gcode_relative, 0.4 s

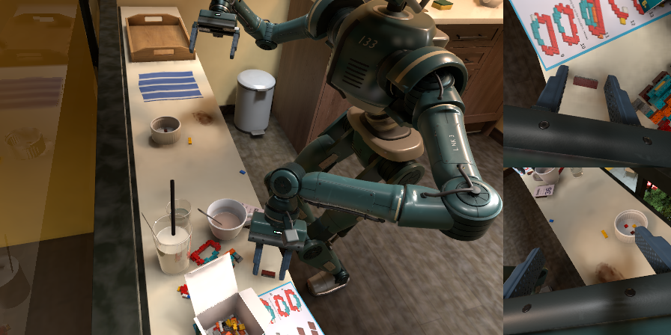R 444 -207 231, 34 75 -56, 91 -41 -1, 110. L 449 407 22, 17 35 -92, 89 -45 0, 45. Camera 665 751 666, -29 -69 -67, -95 29 10

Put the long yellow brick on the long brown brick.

T2 G91 G1 X4.1 Y-24.3 Z55.2 A0.0 B0.0 C-4.8 S45.1
